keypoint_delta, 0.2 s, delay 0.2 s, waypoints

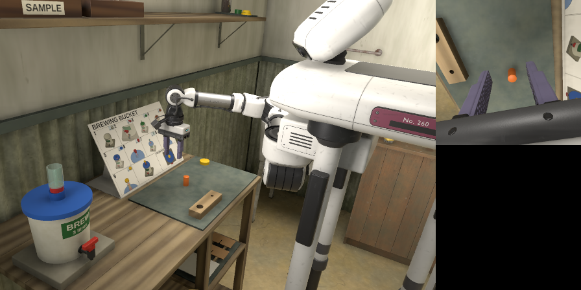R -126 542 1161, 0 100 -1, -88 0 48, 47. Base. Camera 722, 3 39 92, 100 -8 0

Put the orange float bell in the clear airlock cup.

R543557560498501505506501500 B500500500
